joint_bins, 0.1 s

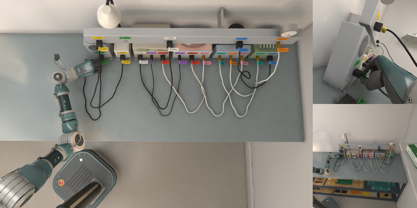R joints 3 29 30 74 -53 -80 102, 290 -723 892, -10 -66 -74, -52 -60 61, 0, tips 15 38 122, 16 56 123, 7 44 70, -10 41 62, -22 40 56. Torso joints 762. Base. Camera -194 -616 2125, 8 -11 -99, -76 -65 0

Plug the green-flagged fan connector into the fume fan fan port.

128 128 128 128 128 128 128 0 128 129 128 128 127 127 128 128 128 128 128 128 128 128 128 128 128 128 128
